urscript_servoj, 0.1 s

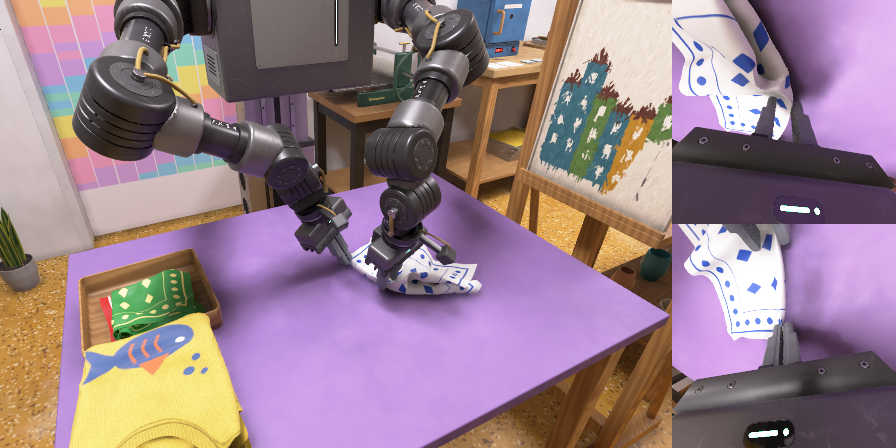R joints 77 21 -120 115 -34 -28 -35, 393 -38 825, 10 43 -90, 40 -84 -36, 2. L joints 83 -13 -126 54 -66 28 -1, 493 2 826, -28 5 -96, 30 -94 -14, 22. Torso joints 791. Base. Camera 1015 -375 1335, -76 39 -52, 46 89 0
servoj([1.3502, 0.3682, -2.0868, 2.0048, -0.5902, -0.4873, -0.6037]) # right
rq_move(250) # right
servoj([1.4503, -0.2342, -2.1958, 0.9488, -1.1497, 0.4927, -0.0106]) # left
rq_move(204) # left
set_torso([0.791])
set_base([0.000, 0.000, 0.0000])

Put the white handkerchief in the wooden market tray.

servoj([1.3493, 0.3689, -2.0866, 2.0043, -0.5887, -0.4866, -0.6051]) # right
rq_move(255) # right
servoj([1.4598, -0.2317, -2.1908, 0.9556, -1.1554, 0.4962, -0.0103]) # left
rq_move(197) # left
set_base([0.000, 0.000, -0.0001])
